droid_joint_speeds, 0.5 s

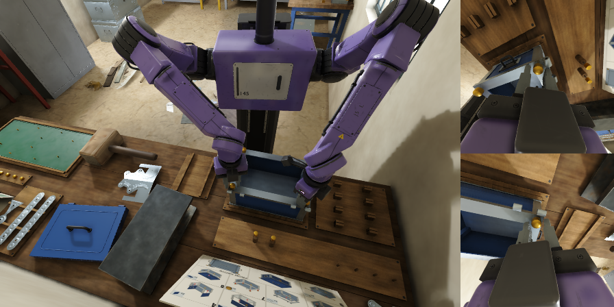R joints 134 19 43 110 -36 -64 65, 444 -84 137, 0 0 -100, 25 -97 0, 27. L joints 142 11 24 105 -17 -55 96, 488 148 137, 0 0 -100, 71 -70 0, 27. Torso joints 718. Base. Camera 815 -25 765, -62 -10 -78, -10 99 -4

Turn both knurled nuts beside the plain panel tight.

[0.25, -0.33, -0.28, -0.02, 0.39, 0.32, 1.18, 1.00, -0.15, 0.35, 0.26, 0.04, -0.47, -0.23, -1.13, 1.00, 0.000, 0.000, 0.000, 0.000]
